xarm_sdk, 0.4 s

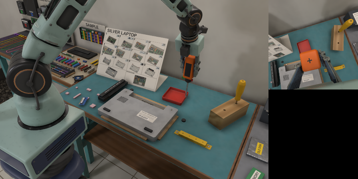R 571 -299 235, 34 -3 -94, -12 -99 -2, 41. Base. Camera -277 -503 709, 72 41 -56, 49 -87 -2
arm.set_servo_cartesian([571.5, -299.1, 235.2, -179.0, -20.1, -7.2])
arm.set_gripper_position(253)
base.move(0.0, 0.0, 0.0)

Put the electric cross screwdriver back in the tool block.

arm.set_servo_cartesian([577.7, -388.8, 241.8, -179.5, -20.6, -8.5])
arm.set_gripper_position(196)
base.move(0.0, -0.1, 0.0)
